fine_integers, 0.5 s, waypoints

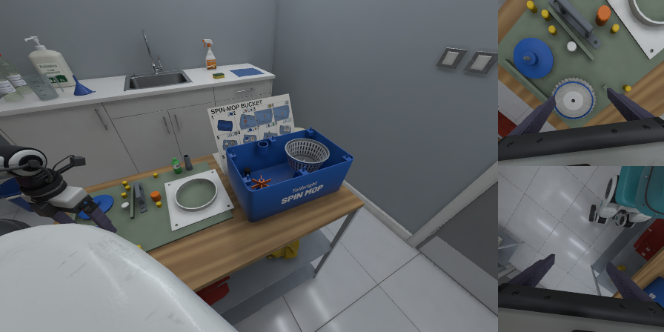R 301 -301 322, 0 0 -100, 0 100 0, 128. L 114 606 79, 1 0 -100, 43 -90 0, 128. Base. Head 34 40. Camera 140 48 570, 63 43 -64, 56 -83 0
30074,-30070,32181,-1,-31413,24,12800,11440,60572,7853,30635,6870,100,12800,0,0,0,5990,7011

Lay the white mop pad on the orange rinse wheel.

30086,-30073,32163,-2,-31410,30,12800,7629,61877,6299,30665,6887,39,12800,8,-4,-1,5984,7013
